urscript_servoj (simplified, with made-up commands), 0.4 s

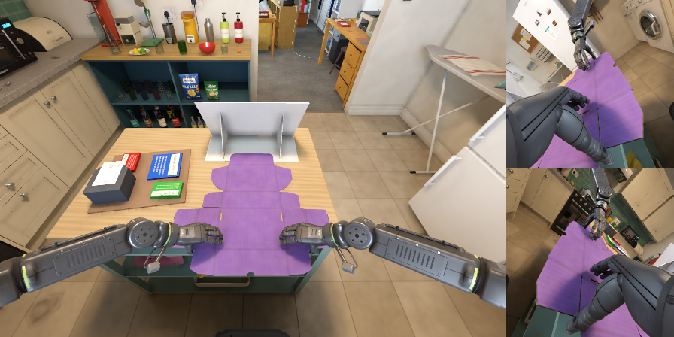R joints 31 61 -70 111 90 -28 -49, 378 -137 871, 6 21 -98, 26 94 22, 81, tips 13 -11 103, 18 89 104, 3 90 105, -11 90 102, -24 88 86. L joints 32 62 -71 110 93 -27 -52, 379 147 870, 6 -20 -98, -27 94 -21, 81, tips 12 10 103, 18 -89 104, 3 -90 105, -11 -90 102, -24 -88 86. Torso joints 823. Base. Head 0 47. Camera 133 0 1493, 68 0 -73, 0 -100 0
right: servoj([0.5484, 1.0589, -1.2274, 1.9334, 1.5686, -0.4838, -0.8639])
right: rq_move(0)
right: set_thumb([0.013, -0.011, 0.103])
right: set_index([0.018, 0.089, 0.104])
right: set_middle([0.003, 0.090, 0.105])
right: set_ring([-0.011, 0.090, 0.102])
right: set_little([-0.024, 0.088, 0.086])
left: servoj([0.5652, 1.0850, -1.2476, 1.9277, 1.6229, -0.4756, -0.9065])
left: rq_move(0)
left: set_thumb([0.012, 0.010, 0.103])
left: set_index([0.018, -0.089, 0.104])
left: set_middle([0.003, -0.090, 0.105])
left: set_ring([-0.011, -0.090, 0.102])
left: set_little([-0.024, -0.088, 0.086])
set_torso([0.823])
set_base([0.000, 0.000, 0.0000])
set_head([0.0009, 0.8191])

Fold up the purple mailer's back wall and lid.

right: servoj([0.5748, 1.1380, -1.1850, 2.0131, 1.6386, -0.5245, -0.8087])
right: rq_move(1)
left: servoj([0.5722, 1.1647, -1.2486, 2.0978, 1.4118, -0.4492, -0.6190])
left: set_thumb([0.013, 0.010, 0.103])
set_base([0.000, 0.000, -0.0002])
